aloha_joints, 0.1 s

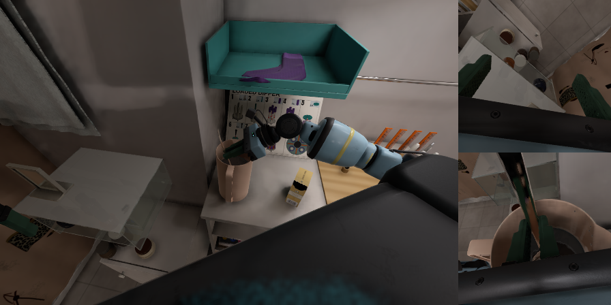R joints 48 56 -46 108 97 -48 144, 472 -176 225, 32 78 -55, 92 -40 -4, 12. L joints 83 70 -67 119 -90 101 -131, 368 348 281, 0 0 -100, 0 100 0, 110. Torso joints 515. Base. Camera 90 -30 642, 65 -26 -71, -37 -93 0
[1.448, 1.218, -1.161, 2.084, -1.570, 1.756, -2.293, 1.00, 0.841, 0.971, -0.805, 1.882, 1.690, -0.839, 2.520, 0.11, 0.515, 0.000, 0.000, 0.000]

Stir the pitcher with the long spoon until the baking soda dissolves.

[1.448, 1.218, -1.161, 2.084, -1.570, 1.756, -2.293, 1.00, 0.859, 0.995, -0.834, 1.890, 1.648, -0.892, 2.562, 0.00, 0.515, 0.000, 0.000, 0.000]
